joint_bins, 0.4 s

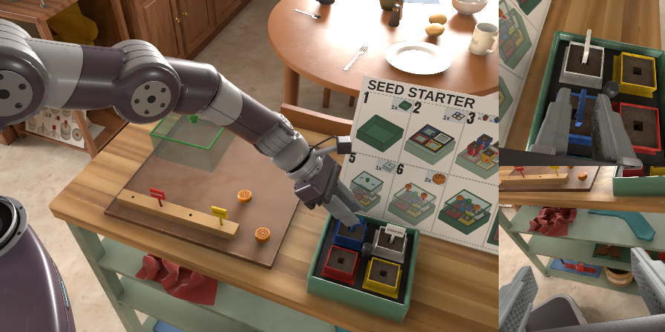R joints 53 48 13 130 65 55 -9, 290 -217 1024, 33 80 -50, 92 -40 -4, 94. L joints 6 47 55 37 -101 -35 -118, 643 126 956, 52 -50 -69, -70 -71 -1, 24. Torso joints 831. Base. Camera 284 -286 1609, 25 66 -71, 92 -39 -4

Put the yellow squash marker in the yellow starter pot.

128 128 128 128 128 128 128 255 150 68 175 159 139 118 94 71 128 128 128 128
